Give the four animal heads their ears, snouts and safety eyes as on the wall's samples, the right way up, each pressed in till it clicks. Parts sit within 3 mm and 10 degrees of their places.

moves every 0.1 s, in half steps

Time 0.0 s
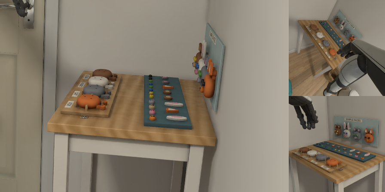C516 R397542584500600500592500538136t521485675i530648677m506649678r482650673l460647646e305444640

hold
Ri499500500m500498500
Ri497500500m500473498r500485502l500497502
Ri494500500m501437479r501441491l502469509
Ri493500499m502424446r502417458l509424494
Rm503448440r503433425l510416454
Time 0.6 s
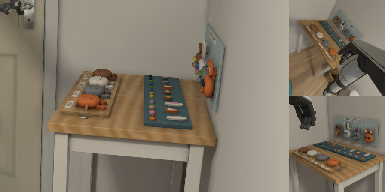C516 R397542584500600500592500538108t521484675i524647677m507582652r483585659l464605654e305444640

Rm502480459r502472437l506449436
Rm501496485r501496469l501488453
Rm500499491r501500493l500501483
Rr501500497l500502494
Rr500500498l501501496 B503497500
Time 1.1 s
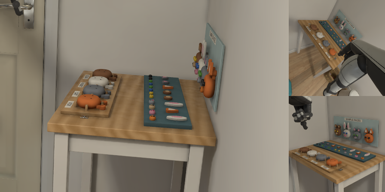C516 R397542584500600500592500538097t521484675i522643678m509562607r486557595l469555589e305444640

Rl501500497 B510490500
R502500500l501500498 B519481500
B529472500
B536465500
B541460500
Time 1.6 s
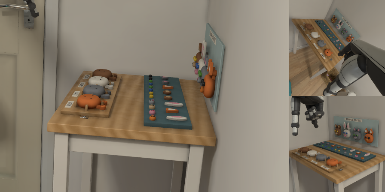C516 R412542578501600500592499538097t521484675i522643678m509562606r486557594l470555585e320444634

B543458500
B544457500
B541459500
B538463500
B531470500
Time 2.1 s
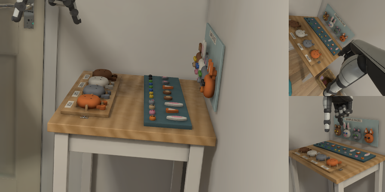C516 R443543566500600500592500538097t521484675i522643678m509562606r486557594l470555585e350444622

B524477500
B514486500
hold
hold
hold
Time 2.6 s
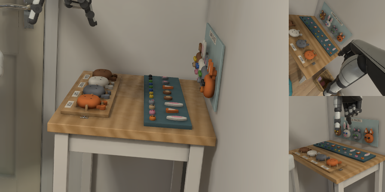C516 R451542563500600500592500539097t521484675i522643678m509562606r486557594l470555585e359444619

hold
hold
R500502500
R500510500e500510500
R500524502e500526500
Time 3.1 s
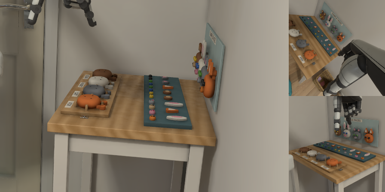C516 R451543562500600500592500538097t521484675i522643678m509562606r486557594l470555585e359445618

R500540502e500538500
R500550500e502542498
R500550500e502544498
R500542500e500542500
R498540502e500542500
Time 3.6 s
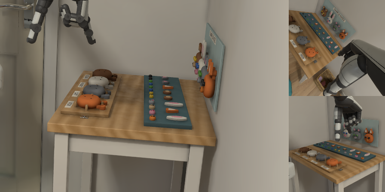C516 R451556562500600500592500538097t521484675i522643678m509562606r486557594l470555585e359456618

R498540502e500540500
R500538500e500540500
R500536500e500540500
R500532502e498540502
R500522502e496534504
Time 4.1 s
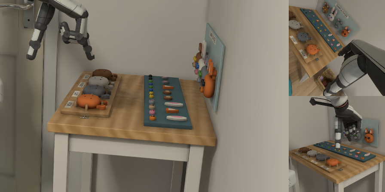C516 R451566563500600500592500538097t521484675i522643678m509562606r486557594l470555585e359467618

R500506500
hold
hold
hold
hold
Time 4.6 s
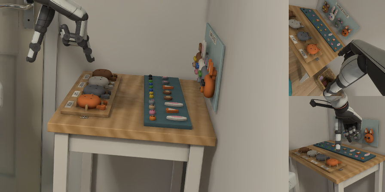C516 R451567563500600500592500538097t521484675i522643678m509562606r486557594l470555585e359469619

R524500509500488498500t500505501i500497500
R551500516498474498500t500510501i500491500
R575502521498468498500t500514501i500492499
R589500527498470496500t500513500i500494498
R595500531498470496500t500512500i500493499
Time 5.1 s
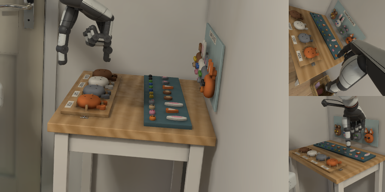C516 R469567568502600498580500559073t522501677i522631678m509562606r486557594l470555585e368469609

R597500531498470494500t500513500i500488500
R597500529500470494500t500513500i500486500
R599500529500470494500t500512500i500487498
R599500529500470494500t500509498i500487490
R599500531498470494500t500509493i501487482
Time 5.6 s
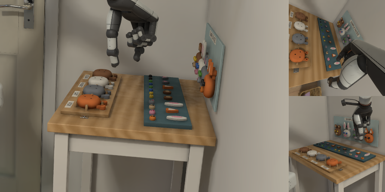C516 R496567575505600498560499580043t522520675i522607671m509562606r486557594l470555585e389475598

R597500529498470494500t500510485i501489483
R595504529500470494500t501507486i502490490
R589520527500470494500t500503492i501492497
R581542525498470492500t501506492i500498499
R567566520498470492500t501511494i500498500
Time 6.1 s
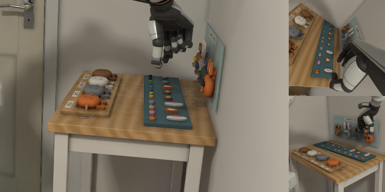C516 R521574583509600498534499594024t523533657i524596657m509561606r486557594l470555585e413490592

R547580514500472494500t500506499i501493497m500500498r500500498l500500498
R528588507500472494500t500496500i500498500m500501500r500501500l500500499
R512584504498470494500t501498498r500500501
R504568502498470494500t501500498r500500501l500500501
R500546502498472496500t501505499m500500501
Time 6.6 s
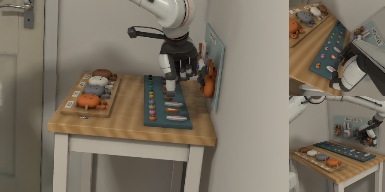C516 R527595585513599500506499600021t524535655i524594657m509562605r486557594l469555584e428505589

R498520500498482498500t501510498i501492497m500500499r500500499l501500499
R498504500t502517494i503484493m500499495r500500496l501501496
Rt500501500i500501500m500500501r500500501l501500500
Rr500500502
Rt499492503m500501503r500500502
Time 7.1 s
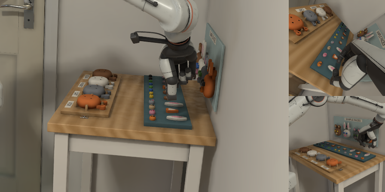C516 R527597585513599500501500600014t524542654i525592656m509562606r486557594l470555584e430508588

Rl500500501
R496496502
R494496502
hold
hold
hold
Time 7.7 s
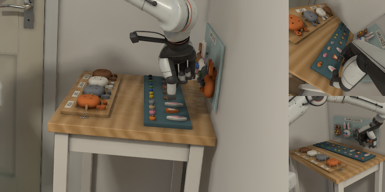C516 R527597585514599500501500600016t524540654i525593656m509562605r486557594l470555585e430508588

R512504510
R527514517
R525538517
R512558510
R502558504
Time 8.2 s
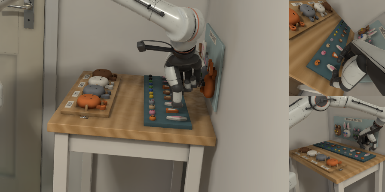C516 R531605588513599500501500600016t524540654i525593656m509562605r486557594l470555585e434515589

R500542500
R498520500
R498506500500498498500
hold
hold
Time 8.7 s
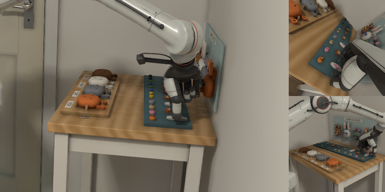C516 R532611588514599500500500600016t524540654i525593656m509562605r486557594l470555585e435517588

R500502510
R505506518
R505512518
R502516512
R498522506
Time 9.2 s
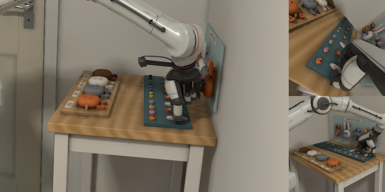C516 R533614591513599500500500600016t524540654i525593656m509562605r486557594l470555585e437518589

R498524502
R496520500
Rt500500501i499502502
Ri499502503
Rt500500502
R496516498i499502504
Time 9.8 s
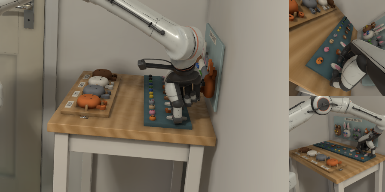C516 R533615591514599500500500600016t524540654i525592654m509562605r486557594l470555585e437519589

R492504494i499503504
R488492490i499503504
R488492492
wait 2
Rt500500499
Rt501504499i501495499
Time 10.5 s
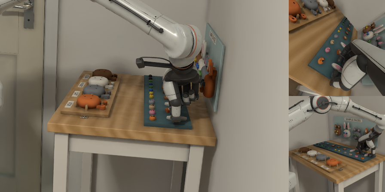C516 R532614590514599500500500600018t524540655i524595658m509562605r486557594l470555585e436517589

Rt500505500i501492499
Rt500504500i501492498
Ri501493499
Rt500501500i501494499
Rt500502500i500495500
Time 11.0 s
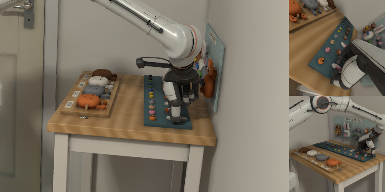C516 R532614590514599500500500600007t524545655i525585657m509562605r486557594l470555585e436517589

Rt500503500i500499500
Rt500500499i500499499
Rt501502499i501496498m500500497r500501497l500500497
Rm500499495r500500496l501501496
Rt501504499i501495498r500500496
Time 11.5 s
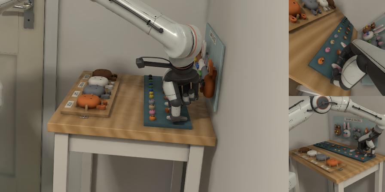C516 R532614590514599500500500600006t525545655i526583657m509562602r486557591l470556582e436517589

R498496502t500504499m500500495r500500496l501501496
R498494502m500500495r500500496
R498488500m500500496r500501496l500501497
R498482500m500500496r500501496l500501497
R498474500
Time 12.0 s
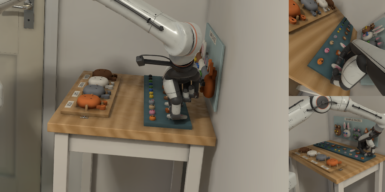C516 R532612590514599500500500600006t524545655i526583657m509561595r486558585l470558577e435516589

R496468504m500501497r499501497l500501497
R488462514500502500500
R479462531498502500500m500501498r499502498
R464466553498502500500
R449476574498502500500
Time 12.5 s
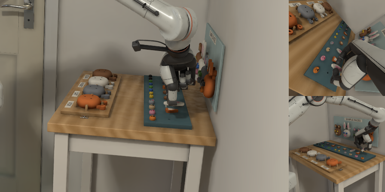C516 R527604596514599499501501600006t524545655i526583657m509563592r485560582l469559574e430506593

R441488582498502500500
R439494586498502500500
R439496586
R439496586500502500500
R439498586498502502500
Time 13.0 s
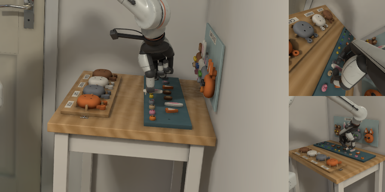C516 R512602619515599496504503600006t524545655i526583657m509563591r485560582l469559574e417489605

R437498588
R439498586500502500500
R439496584500502500500
R439496584
R439500586500502500500
